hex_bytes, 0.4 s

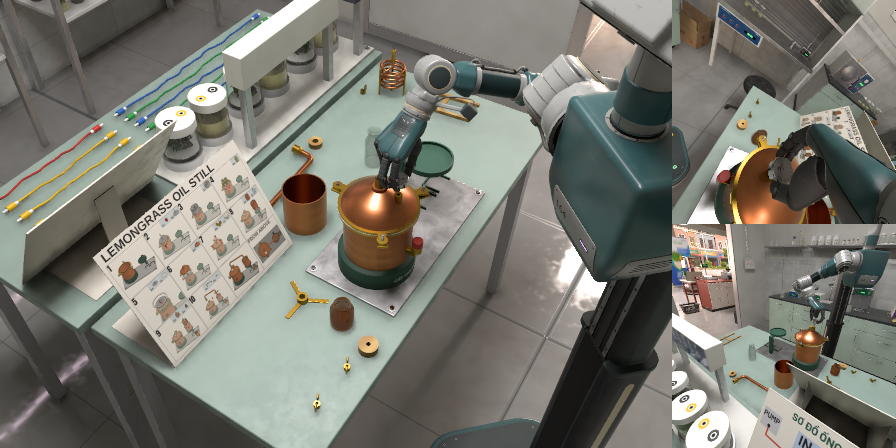R 122 955 1030, 0 100 0, -70 0 -72, 32, tips 14 23 124, 24 68 126, 7 70 125, -10 43 56, -22 42 51. Base. Camera 1250, -1 73 69, 100 1 0

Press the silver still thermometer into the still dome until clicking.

80380183F7EB7DA7E4D2881080180B800800800800800800800800800800800800800800800
